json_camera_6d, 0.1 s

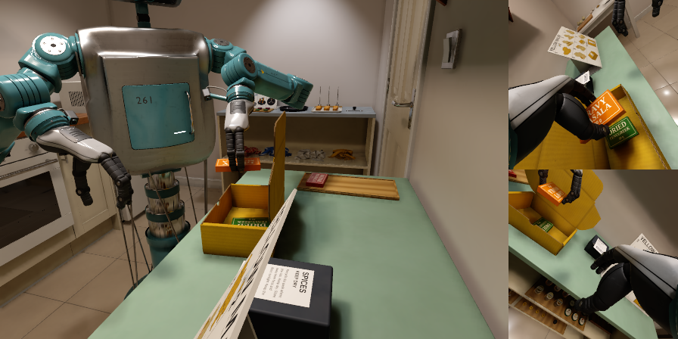R -267 52 526, 13 95 29, 94 -3 -33, 69, tips 15 5 124, 21 89 125, 4 89 125. L -40 -18 671, 3 95 32, -4 -32 95, 50, tips 16 -13 124, 21 -78 125, 4 -78 125. Base. Camera 1162, -3 -95 -32
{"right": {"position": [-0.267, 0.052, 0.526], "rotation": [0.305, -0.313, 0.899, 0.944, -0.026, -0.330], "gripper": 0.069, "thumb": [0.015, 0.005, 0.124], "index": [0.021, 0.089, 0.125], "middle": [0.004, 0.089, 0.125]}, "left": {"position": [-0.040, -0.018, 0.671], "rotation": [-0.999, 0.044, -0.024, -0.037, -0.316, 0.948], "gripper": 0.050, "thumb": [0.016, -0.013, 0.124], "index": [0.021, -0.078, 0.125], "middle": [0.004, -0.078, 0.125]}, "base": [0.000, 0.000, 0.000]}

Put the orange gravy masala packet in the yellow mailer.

{"right": {"position": [-0.267, 0.052, 0.526], "rotation": [0.305, -0.313, 0.899, 0.944, -0.026, -0.330], "gripper": 0.070, "thumb": [0.015, 0.005, 0.124], "index": [0.021, 0.088, 0.125], "middle": [0.004, 0.089, 0.125]}, "left": {"position": [-0.039, 0.018, 0.684], "rotation": [-0.999, 0.024, 0.022, 0.014, -0.310, 0.951], "gripper": 0.035, "thumb": [0.017, -0.038, 0.120], "index": [0.021, -0.062, 0.123], "middle": [0.004, -0.069, 0.123]}, "base": [0.000, 0.000, 0.000]}
